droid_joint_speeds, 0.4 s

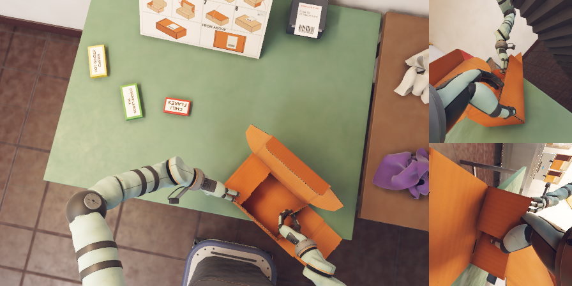R joints 0 36 -42 111 10 -28 -36, 377 -122 821, 81 -9 -59, 10 99 -1, 0, tips 19 34 102, 17 47 104, 4 43 102. L joints 68 50 -104 86 -16 38 51, 396 97 855, -3 -35 -94, 8 93 -35, 51, tips 13 -10 105, 21 -70 104, 4 -77 105. Torso joints 328. Base. Camera 314 107 2160, 18 4 -98, 19 -98 0

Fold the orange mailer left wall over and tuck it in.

[0.01, 0.00, 0.03, 0.04, 0.08, -0.16, 0.06, 1.00, 0.000, 0.000, 0.000, 0.000, 0.000, 0.000, 0.000, 0.000, 0.000, -0.05, 0.14, 0.14, 0.09, -0.01, 0.18, -0.12, 0.40, 0.000, 0.012, -0.001, 0.001, -0.017, 0.000, 0.000, 0.002, -0.001, 0.000, 0.000, 0.000, -0.002]
